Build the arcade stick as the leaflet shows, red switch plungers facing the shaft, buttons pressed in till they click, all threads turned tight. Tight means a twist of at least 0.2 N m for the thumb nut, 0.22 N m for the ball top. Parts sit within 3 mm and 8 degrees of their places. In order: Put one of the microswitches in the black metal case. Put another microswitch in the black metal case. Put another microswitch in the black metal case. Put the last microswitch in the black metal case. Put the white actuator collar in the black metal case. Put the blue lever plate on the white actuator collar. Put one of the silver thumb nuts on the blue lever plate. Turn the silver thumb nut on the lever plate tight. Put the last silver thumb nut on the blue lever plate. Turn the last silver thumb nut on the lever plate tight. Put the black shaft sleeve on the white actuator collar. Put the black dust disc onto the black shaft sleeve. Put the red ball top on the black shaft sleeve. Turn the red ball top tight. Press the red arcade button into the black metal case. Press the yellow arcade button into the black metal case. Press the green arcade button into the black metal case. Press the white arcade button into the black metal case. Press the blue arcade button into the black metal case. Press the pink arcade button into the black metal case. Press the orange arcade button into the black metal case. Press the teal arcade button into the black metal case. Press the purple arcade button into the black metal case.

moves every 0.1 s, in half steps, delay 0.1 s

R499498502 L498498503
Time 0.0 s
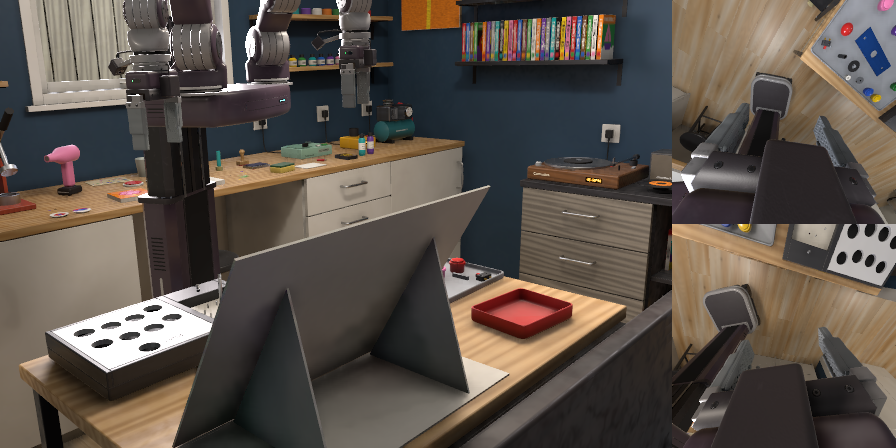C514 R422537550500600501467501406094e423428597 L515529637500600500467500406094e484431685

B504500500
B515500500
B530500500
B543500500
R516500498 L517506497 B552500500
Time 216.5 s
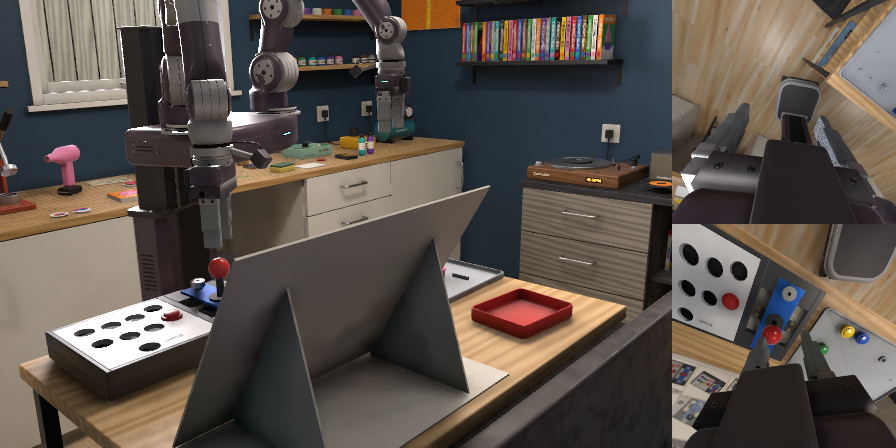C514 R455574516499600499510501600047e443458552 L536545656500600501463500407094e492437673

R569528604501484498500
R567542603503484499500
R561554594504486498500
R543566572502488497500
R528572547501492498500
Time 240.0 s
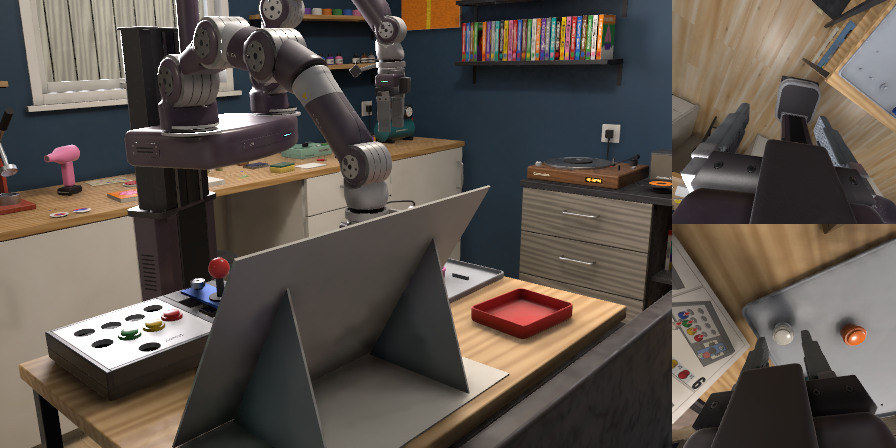C514 R515599503500600500444500583048e479498543 L536545656500600500463500407094e491437674

hold
R497508501
R498520499
R500524500
R500520500
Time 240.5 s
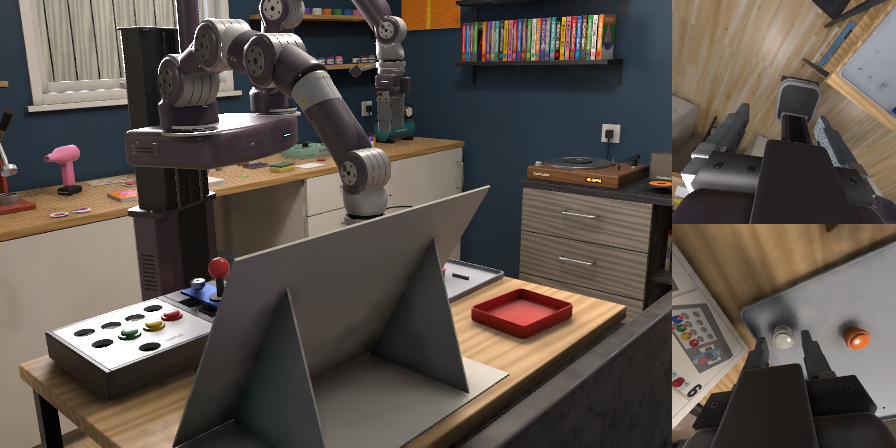C514 R515602503500600500444500583048e479500542 L536545656500600500463500407094e491437674

R498512503
hold
hold
R499498502500500500460
R499498502500500500460
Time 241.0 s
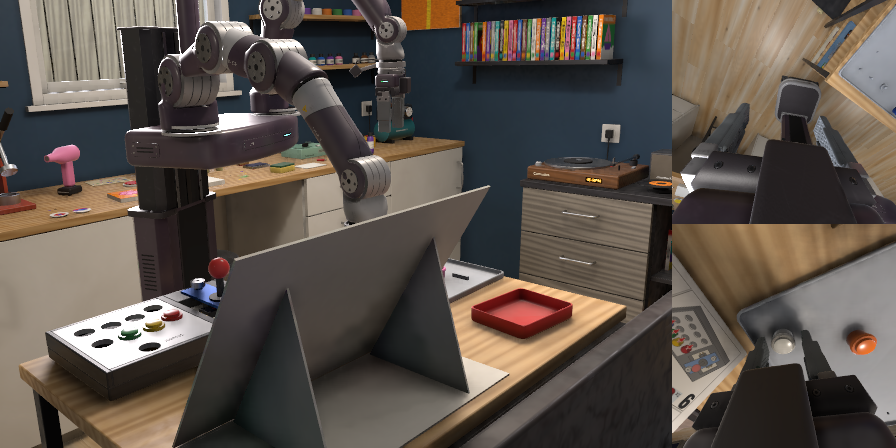C514 R515605503500600500444500583045e479502542 L536545656500600500463500407094e491437674

R499498502500500500468
hold
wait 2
R494478499
R482458494
R454448480
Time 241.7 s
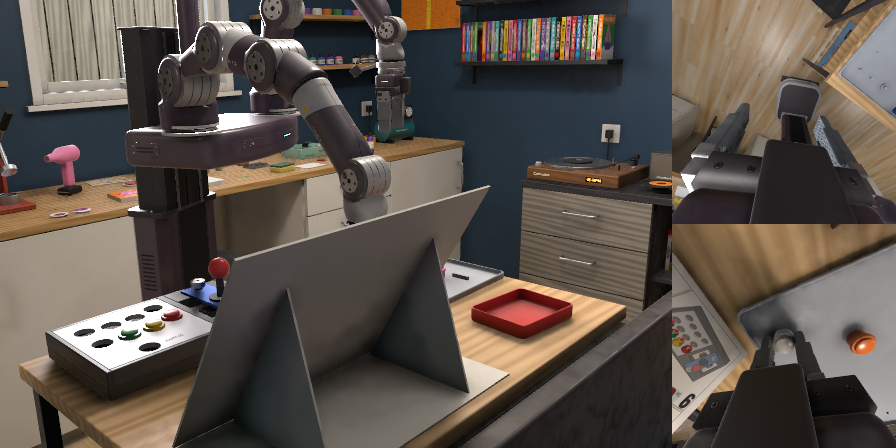C514 R515604503500600500444500583032e479501542 L536545656499600500463500407094e491437674

R426452468
R401462455
R389470448
R382476444
R382476444
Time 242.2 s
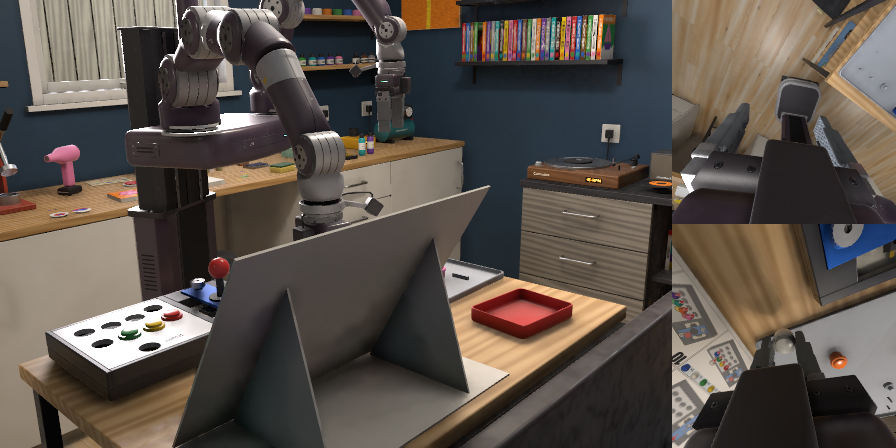C514 R496593493501600500444500583032e467489537 L536545656499600500463500407094e491437674

R381478446
R381478446
R382476444
R382476444
R384478445498500503500
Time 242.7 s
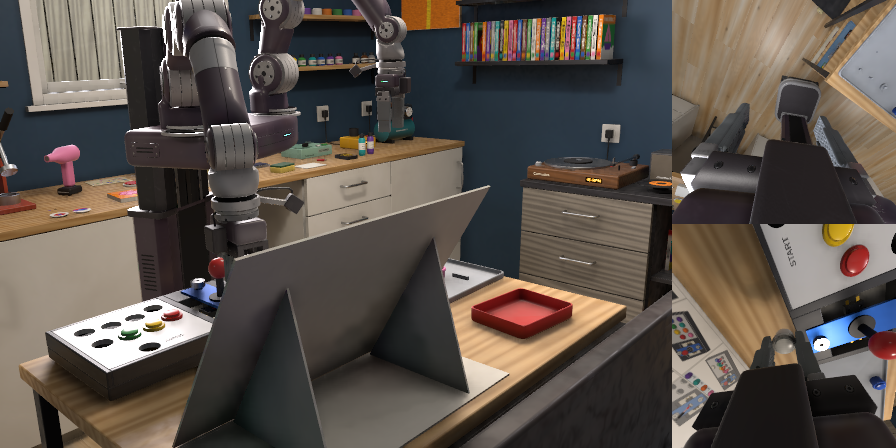C514 R466587478501600501444500583032e449486529 L536545656499600500463500407094e492437674

R388484450
R404498457
R424514467
R454530480
R477536491
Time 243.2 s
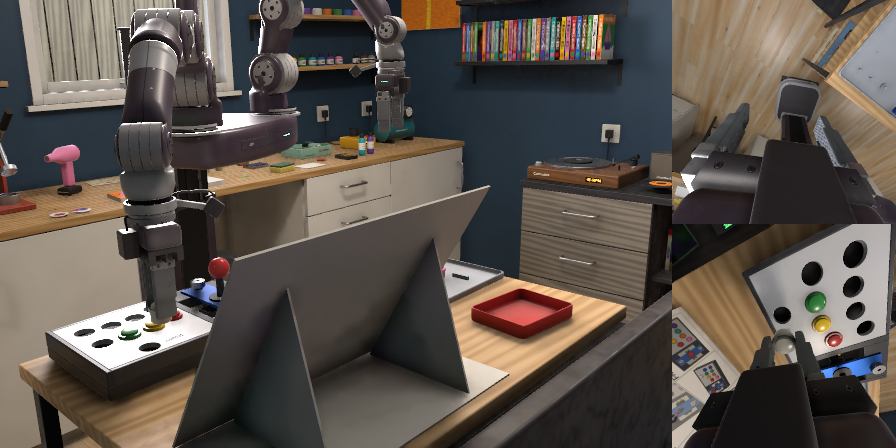C514 R440586466500600501444499583032e434491523 L536545656500600500463500407094e492437674

R494528499
R499514502
hold
hold
R499498502
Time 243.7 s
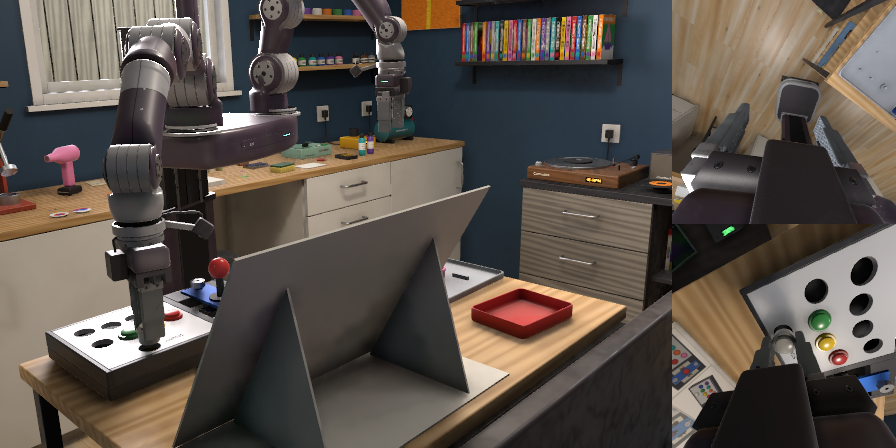C514 R437592464500600500444500583032e433496522 L536545656500600500463500407094e492437674

hold
R499500502
R499508502
R499518502
R499522502
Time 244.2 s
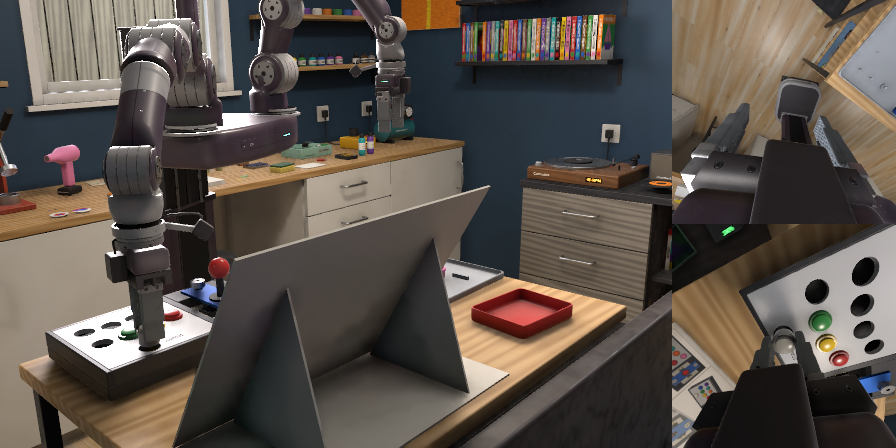C514 R437593464500600500444500583032e433497522 L536545656500600500463500407094e492437674

R498520503
R498512503
hold
hold
hold
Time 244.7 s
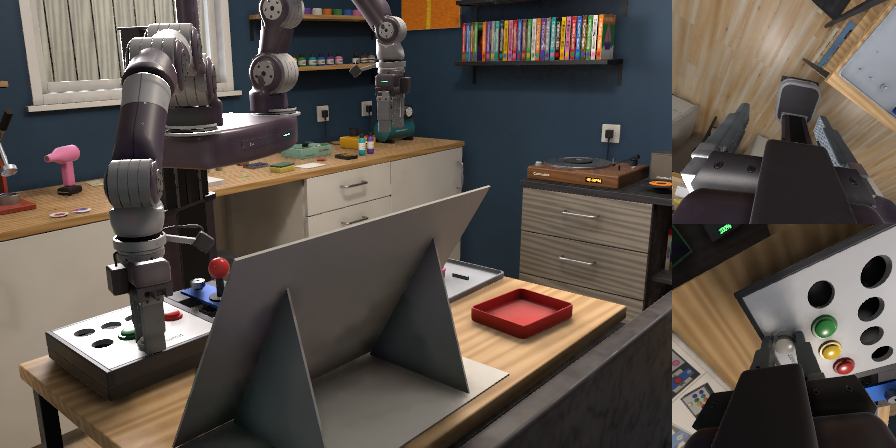C514 R437597464500600500444500583032e433501521 L536545656500600500463500407094e492437674

R501498503
R501494503498500499510
R499494502498500499507
R498494503
hold
hold
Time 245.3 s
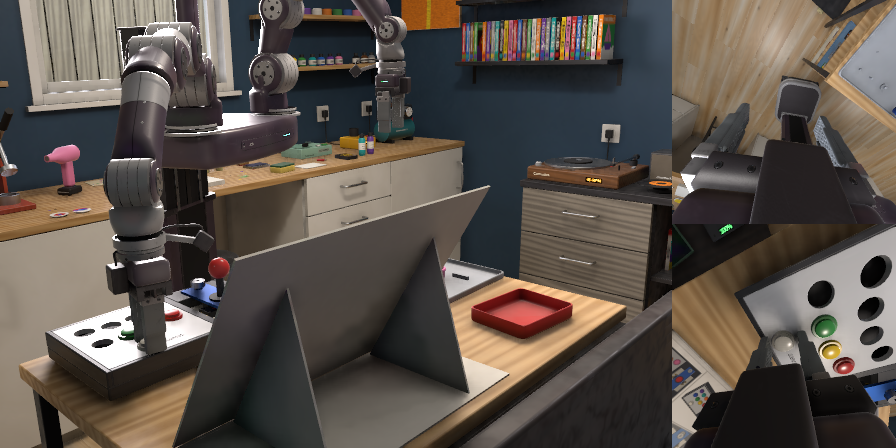C514 R437597464500600500444500583039e433500521 L536545656500600500463500407094e492437674

hold
R499496502500500500461
hold
hold
hold
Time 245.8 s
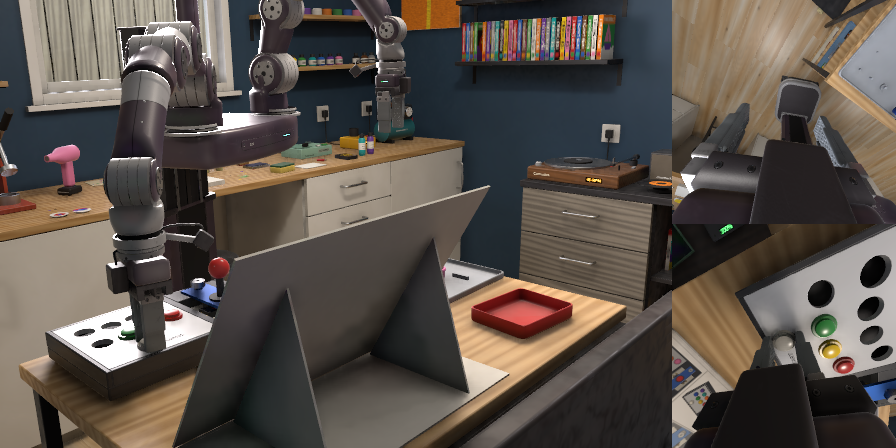C514 R437597464500600500444500583032e433500521 L536545656500600500463500407094e492437674

R498500503
R498506503
R498510503
R500514504
R500516504
hold
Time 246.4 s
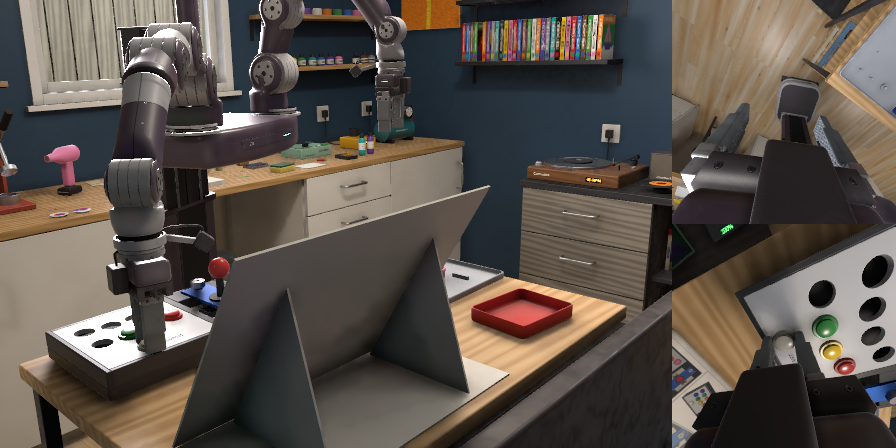C514 R437597464500600499444501583032e433501521 L536545656500600500463500407094e492437674

R498508503
R498496503
R498490503
hold
hold
